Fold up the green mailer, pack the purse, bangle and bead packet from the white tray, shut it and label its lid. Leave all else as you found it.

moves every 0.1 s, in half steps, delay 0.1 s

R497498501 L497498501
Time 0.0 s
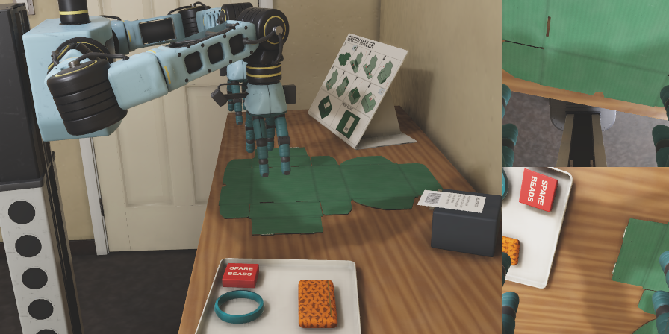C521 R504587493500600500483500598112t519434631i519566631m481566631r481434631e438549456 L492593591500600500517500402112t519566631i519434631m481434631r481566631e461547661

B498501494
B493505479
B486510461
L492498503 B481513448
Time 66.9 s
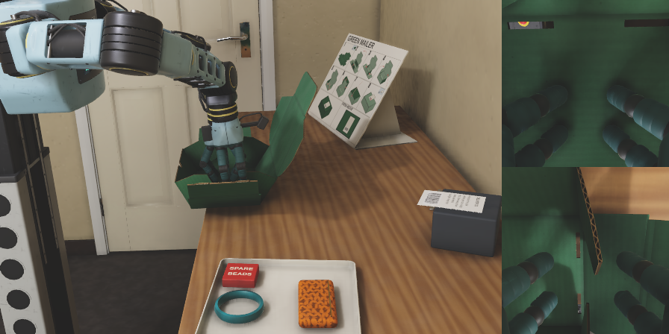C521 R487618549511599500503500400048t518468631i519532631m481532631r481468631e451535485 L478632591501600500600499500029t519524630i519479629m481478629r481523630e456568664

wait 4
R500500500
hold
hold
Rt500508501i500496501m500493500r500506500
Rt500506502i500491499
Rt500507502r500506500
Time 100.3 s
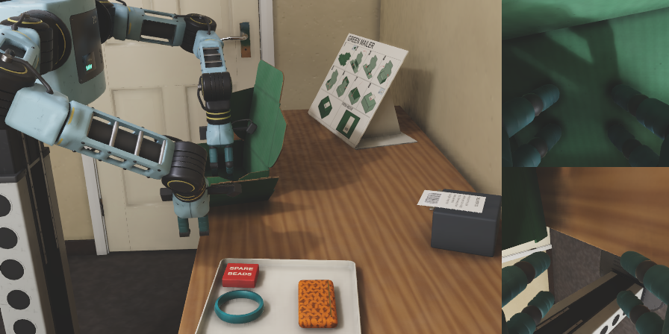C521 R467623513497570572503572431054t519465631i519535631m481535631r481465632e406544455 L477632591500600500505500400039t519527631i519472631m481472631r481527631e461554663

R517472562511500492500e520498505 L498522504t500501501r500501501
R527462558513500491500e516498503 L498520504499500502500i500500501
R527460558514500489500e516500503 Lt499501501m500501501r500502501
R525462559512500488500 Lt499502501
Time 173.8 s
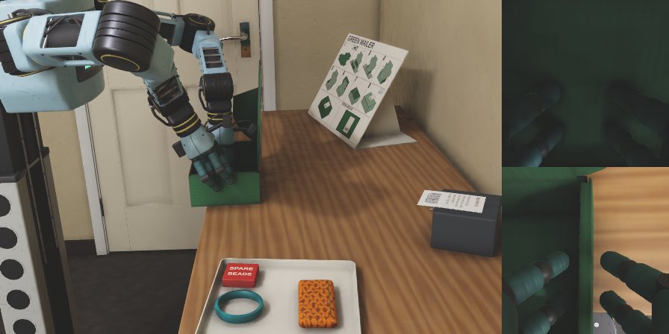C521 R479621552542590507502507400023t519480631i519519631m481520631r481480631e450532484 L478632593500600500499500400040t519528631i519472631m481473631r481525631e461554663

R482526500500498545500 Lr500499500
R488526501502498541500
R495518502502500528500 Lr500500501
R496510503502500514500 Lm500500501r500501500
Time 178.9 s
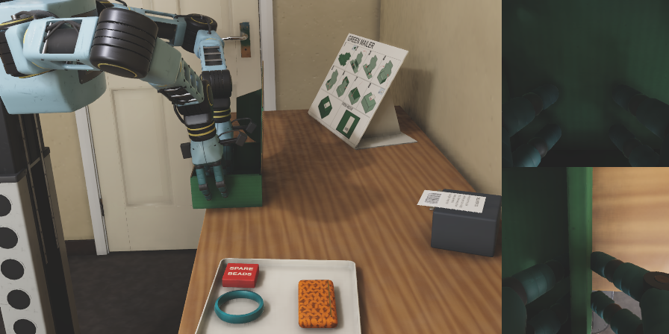C521 R476626549514599508498508400004t519489630i519509631m481510630r481490631e448534481 L477630590500600500496500400041t519528631i519471631m481472631r481528631e462554662

hold
B501500500
B508502501
B520504502
B530506503
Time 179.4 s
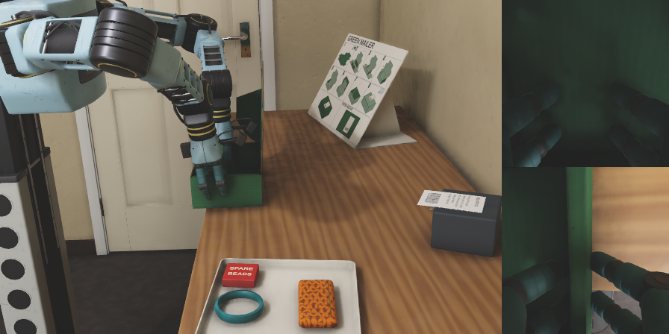C521 R476626549514599508498509400004t519489630i519509631m481510630r481490631e449534481 L478630590500600500496500400041t519528631i519471631m481472631r481528631e463554662

B533507503
B527506502
B514503501
hold
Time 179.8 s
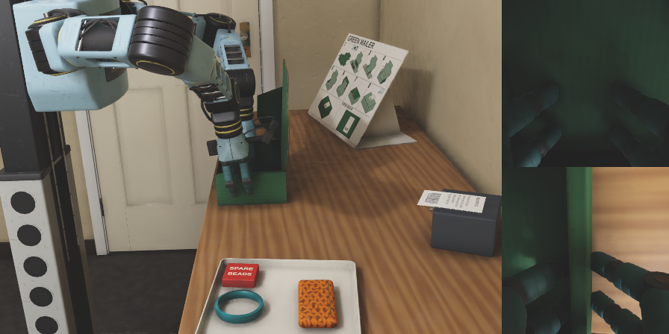C521 R491626552513599508499508400004t519489630i519509631m481510630r481490631e463534484 L492631593499600500497500400041t519528631i519471631m481472631r481528631e475554665

L486494497
hold
hold
hold
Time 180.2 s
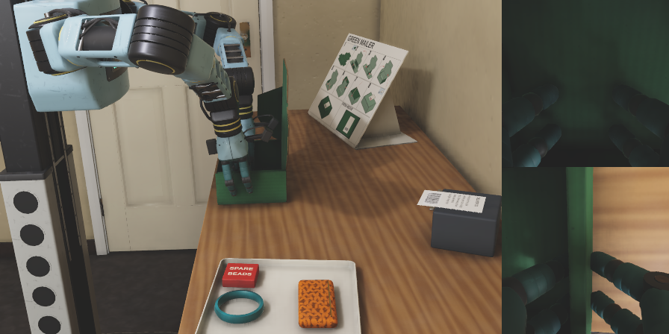C521 R489625552514599508499508400004t519489630i519509631m481510630r481490631e463534484 L491630593500600500497500400041t519528631i519471631m481472631r481528631e476554665

Rt500511495m499483491r499518491
hold
hold
hold
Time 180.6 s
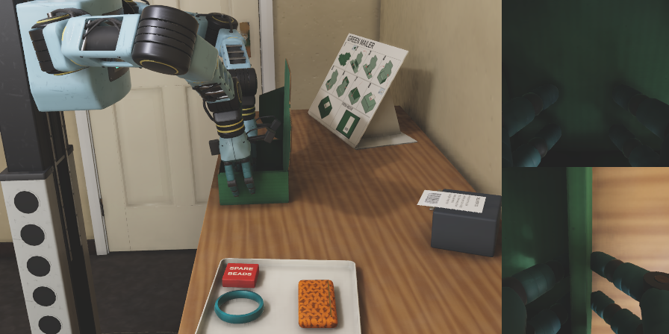C521 R491626552514599508499508400004t519489630i519509631m481510630r481490631e464534484 L492630593500600500497500400041t519528631i519471631m481472631r481528631e476554665

hold
R501502503t500510496i500483492m499485493r499516493
R501504503t500504498i500493497m500494497r500507497
R499500502t500499500i500501500m500501500r500499500
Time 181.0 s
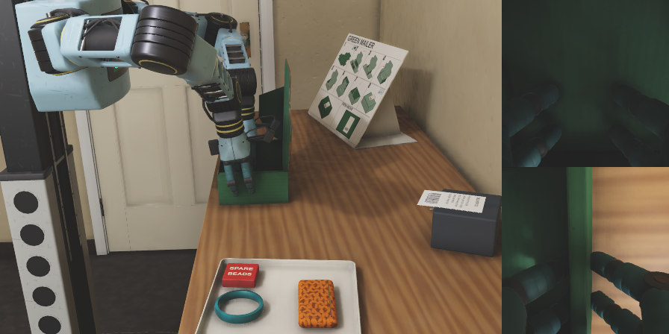C521 R491626552514599508499508400004t519489630i519509631m481510630r481490631e464534484 L492630593500600500497500400041t519528631i519471631m481472631r481528631e476554665

R498490499t500497500i500503500m500503500r500497500
R496466498501498503500t500495500i500504500m500504500r500495500
R495442496503498504500t500485500i500516500m500515500r500485500
R492426494503500504500t500474500i500527500m500526500r500474500
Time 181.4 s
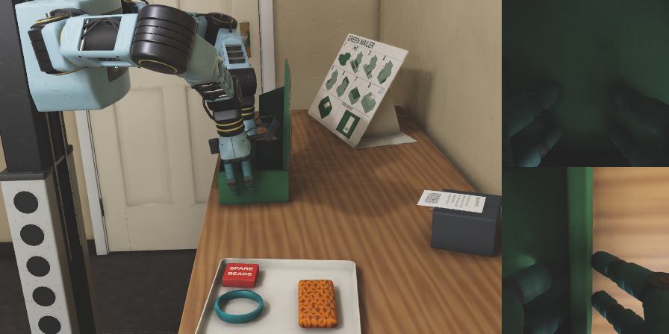C521 R491624552514599508499509400010t519486630i519513631m481513631r481486631e463533483 L492630593500600500497500400041t519528631i519471631m481472631r481528631e476554665

R491424491504502506500t500479500
R493442483512518512500t500488500m500515500
R498462472520536519500i500506500
R500478462524550523500i500502500r500498500
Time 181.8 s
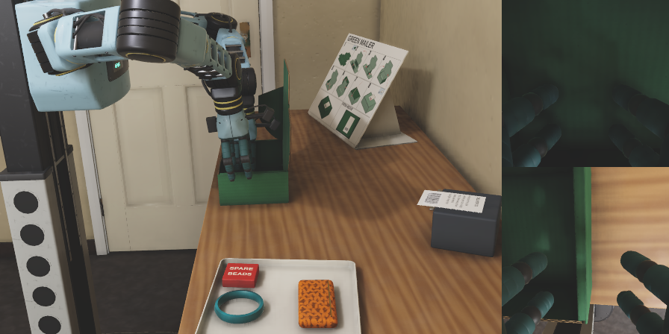C521 R490612550510599512496512401059t519462631i519537631m481536631r481463631e458529478 L492630593500600500497500400041t519528631i519471631m481472631r481528631e476554665

R501482461526554524500
R500484460525556526500e446510456
R500484460526556524500
R499484462526554524500
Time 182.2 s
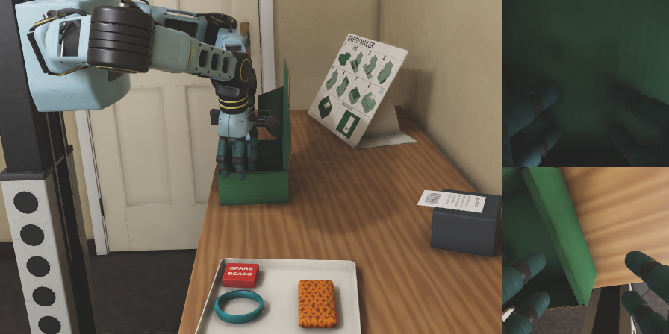C521 R490608545503597524467523408061t519461631i519539631m481539631r481461631e448531469 L492630593500600500497500400041t519528631i519471631m481472631r481528631e476554665

R500484462526554524500
R503484462527552527500
R508486461529552527500
R513486464530550530500
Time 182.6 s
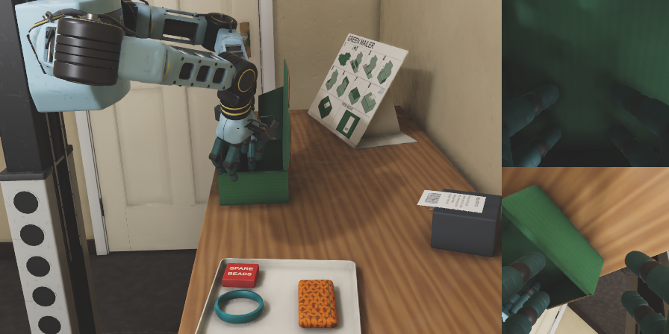C521 R490605537499591541432530433061t519461631i519539631m481539631r481461631e437534463 L492630593500600500497500400041t519528631i519471631m481472631r481528631e476554665

R517488466532548531500
R525490468535544533500
R531492468537540534500
R535494468539538534500
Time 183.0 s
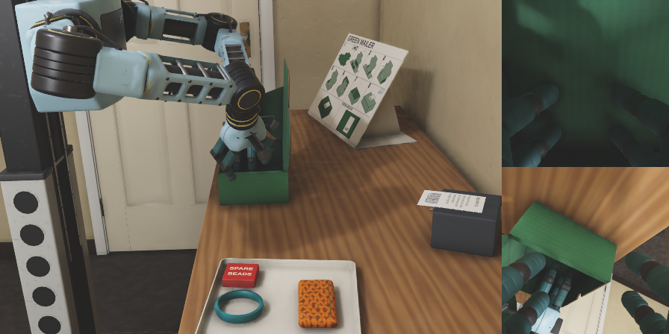C521 R493603531498581559411525463061t519461631i519539631m481539631r481461631e431538460 L492630593500600500497500400041t519528631i519471631m481472631r481528631e476554665

R539494470539538534500
R550496475541538535500 L499508502
R565498481539534534500 L499518502
R594502495534524526500e585520541 L499526502500498500500
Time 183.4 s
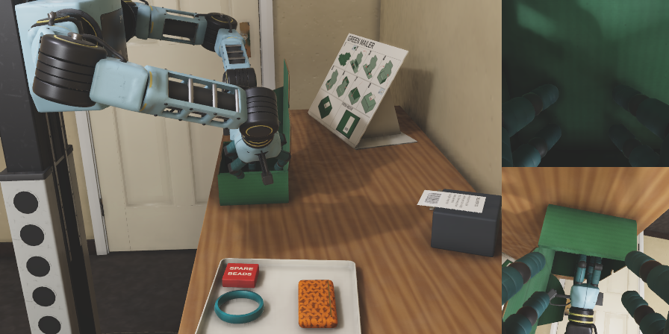C521 R500602526498563577401510489061t519461631i519539631m481539631r481461631e433540461 L492630593500600500497500400041t519528631i519471631m481472631r481528631e476554665

R618506509525514517500e609524564 L501526503
R634510523518508509500e624536587 L501522503i500501500
R629512536513504504500e619546602
R589510559511502501500e580534581
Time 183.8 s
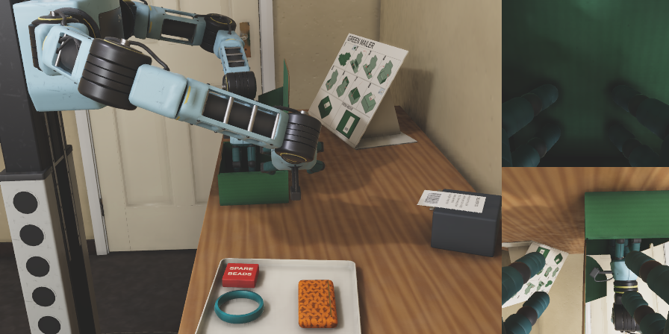C521 R516602525500549587400498501061t519461631i519539631m481539631r481461631e450544470 L492632593500600500498500400041t518528631i519471631m481471631r481528631e476555664

R541506576 Lm500502501
R500502560
R476498531 Li500502501r500501501
R459498507
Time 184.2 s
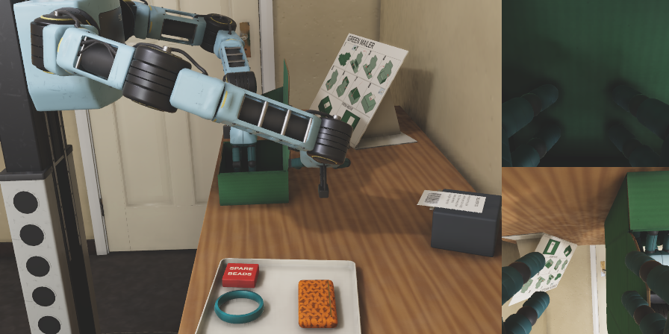C521 R530603534500543590400497501061t519461631i519539631m481539631r481461631e460549481 L492632593500600500498500400041t518528631i519471631m481471631r481528631e476555664

R448498501
R443498508 Lm500502501
R445496518
R448496528m500503500
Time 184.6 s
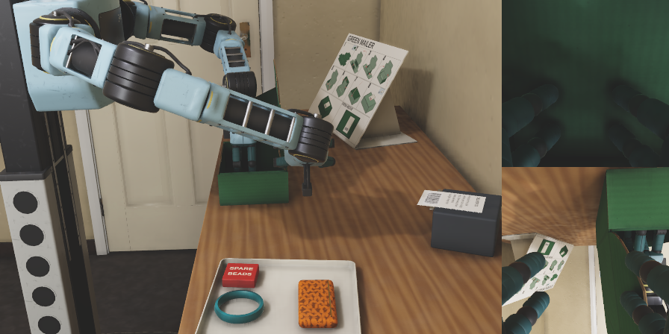C521 R522603537501544590400498502061t519461631i519539631m481537631r481461631e454546474 L492632593500600500498500400041t518528631i519471631m481471631r481528631e476555664

R456498536 Lt501499501
R466498542m500506500 Li500502501
R480500546m500507500 Lm500503501
R492500549m500508500
